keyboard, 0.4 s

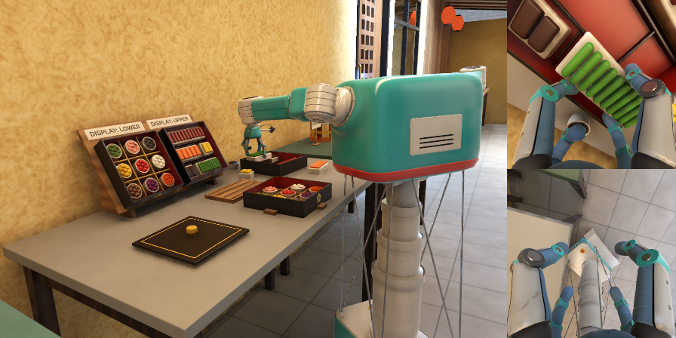R 612 295 1575, 1 100 0, 45 0 -89, 80, tips 0 -47 123, 47 0 123, 0 46 123, -46 0 123. L -13 339 1647, 0 100 0, 78 0 -62, 67, tips 0 62 125, 30 0 124, 0 -19 91, -30 0 124. Base. Camera 1188, -1 24 97, 100 4 0

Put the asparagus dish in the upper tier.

R> x1 L> a1 f23 w1 k1 x15
